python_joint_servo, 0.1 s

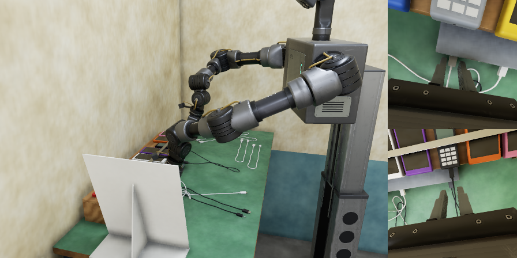R joints 83 36 -106 102 -67 -27 165, 557 -272 170, 31 -6 -95, -20 -98 0, 21. L joints 64 1 -91 47 -53 -26 112, 638 36 49, 30 -8 -95, -25 -97 0, 24. Torso joints 921. Base. Camera 485 1240 732, 3 -94 -33, -100 -3 0
right.servo_j([1.456, 0.637, -1.843, 1.781, -1.169, -0.471, 2.877])
right.gripper.move(0.021)
left.servo_j([1.118, 0.009, -1.586, 0.818, -0.931, -0.449, 1.962])
left.gripper.move(0.024)
torso.move(0.921)
base.move(0.000, 0.000, 0.000)

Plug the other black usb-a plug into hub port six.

right.servo_j([1.453, 0.606, -1.885, 1.863, -1.088, -0.492, 2.692])
right.gripper.move(0.027)
left.servo_j([1.177, 0.096, -1.560, 1.046, -1.058, -0.500, 2.110])
base.move(0.000, 0.000, -0.001)
